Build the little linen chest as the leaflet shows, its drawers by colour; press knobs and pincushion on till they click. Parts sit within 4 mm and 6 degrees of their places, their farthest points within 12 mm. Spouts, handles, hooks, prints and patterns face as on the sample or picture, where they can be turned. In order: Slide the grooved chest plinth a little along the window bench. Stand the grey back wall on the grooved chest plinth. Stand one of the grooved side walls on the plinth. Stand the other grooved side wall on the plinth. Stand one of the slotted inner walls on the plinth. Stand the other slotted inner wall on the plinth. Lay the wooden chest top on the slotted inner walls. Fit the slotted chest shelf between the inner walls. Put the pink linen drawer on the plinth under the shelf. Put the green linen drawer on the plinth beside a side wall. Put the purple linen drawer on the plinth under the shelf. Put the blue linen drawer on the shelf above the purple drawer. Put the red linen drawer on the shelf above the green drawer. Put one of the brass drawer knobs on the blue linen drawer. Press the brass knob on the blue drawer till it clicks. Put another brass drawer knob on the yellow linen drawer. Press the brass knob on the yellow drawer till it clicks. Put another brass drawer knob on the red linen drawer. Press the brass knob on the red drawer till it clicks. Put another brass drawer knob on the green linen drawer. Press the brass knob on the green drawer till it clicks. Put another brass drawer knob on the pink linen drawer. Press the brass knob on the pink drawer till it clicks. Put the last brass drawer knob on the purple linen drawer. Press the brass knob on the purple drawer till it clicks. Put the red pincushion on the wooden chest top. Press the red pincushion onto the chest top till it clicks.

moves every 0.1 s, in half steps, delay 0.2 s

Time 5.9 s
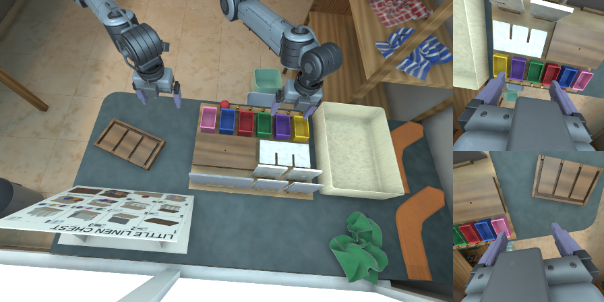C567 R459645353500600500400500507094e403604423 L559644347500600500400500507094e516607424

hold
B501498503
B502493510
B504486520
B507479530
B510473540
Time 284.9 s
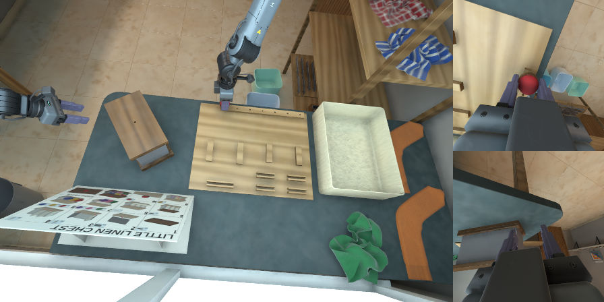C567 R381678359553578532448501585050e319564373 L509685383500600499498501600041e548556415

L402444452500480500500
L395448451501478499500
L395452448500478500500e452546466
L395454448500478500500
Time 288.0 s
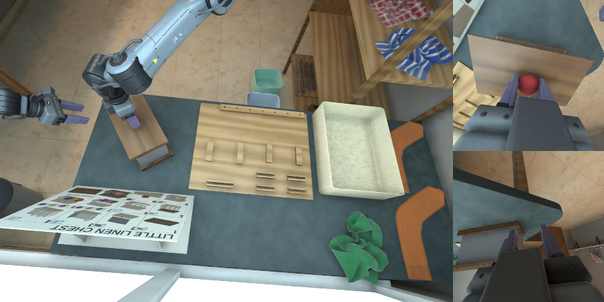C567 R381678359553578532448501585050e319564373 L433662345500600500447500585041e497581392

L500502500
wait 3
L500500500
hold
hold
L500500500500500500510
L500500500500500500509
hold
hold
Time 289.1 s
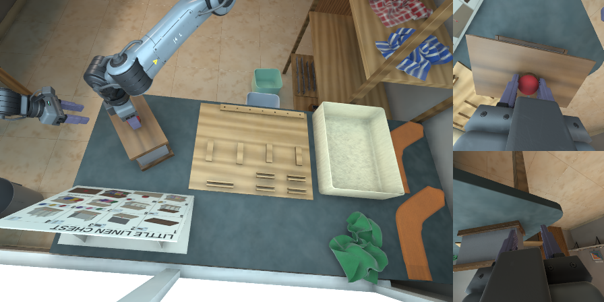C567 R381678359553578532448501585050e319564373 L433662345500600500447500585041e497581392

hold
hold
L500490500
L500472500
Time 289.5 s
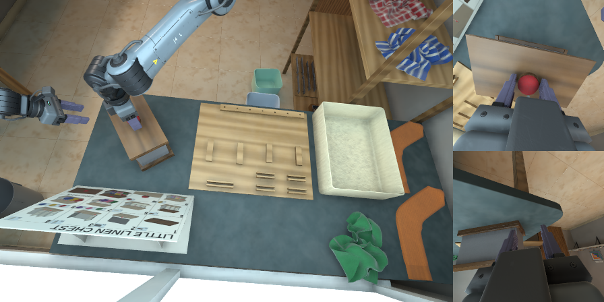C567 R381678359553578532448501585050e319564373 L433662345500600500447500585050e497581392

L500460500
L500460500
L501472501
hold
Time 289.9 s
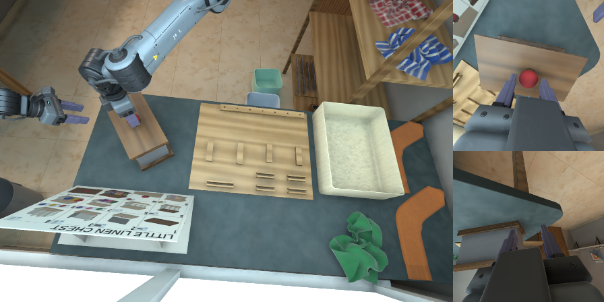C567 R381678359553578532448501585050e319564373 L433654345500600500447500585050e493583397

hold
L499500499
hold
L500500500500500500460
